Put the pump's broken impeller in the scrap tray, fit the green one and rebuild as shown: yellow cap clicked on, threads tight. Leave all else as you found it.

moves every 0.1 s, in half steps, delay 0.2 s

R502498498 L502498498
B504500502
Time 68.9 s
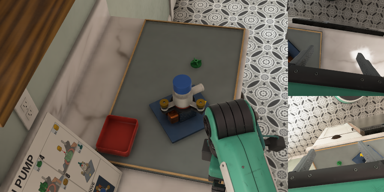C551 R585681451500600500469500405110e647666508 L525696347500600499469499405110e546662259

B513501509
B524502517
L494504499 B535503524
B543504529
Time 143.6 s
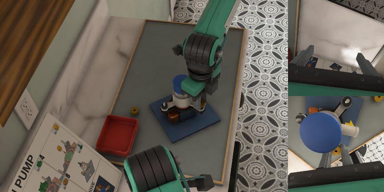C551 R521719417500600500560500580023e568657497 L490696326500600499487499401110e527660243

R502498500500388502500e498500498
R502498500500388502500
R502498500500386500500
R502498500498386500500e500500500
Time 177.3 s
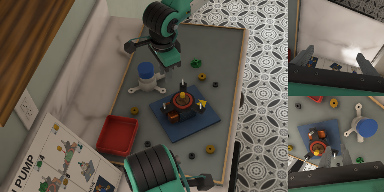C551 R501711434499600500459500591024e569656498 L490696326500600499487499401110e527661243

R526500474
R514498486
hold
hold
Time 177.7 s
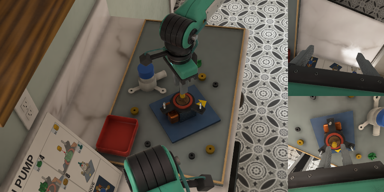C551 R508711426500600500459500591024e568655497 L490696326500600499487499401110e527661243

hold
R500514500
R500530500
R502534500
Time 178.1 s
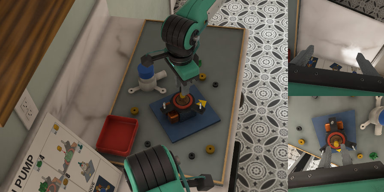C551 R508712425500600500459500591024e568656497 L490696326500600499487499401110e527661243

R504526500
R502514500
R502504500500500500476
hold
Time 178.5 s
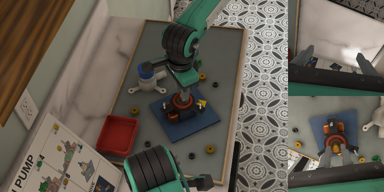C551 R508718426500600500459500591024e568659497 L490696326500600499487499401110e527661243

hold
hold
R502478500
R502460504
R504458526
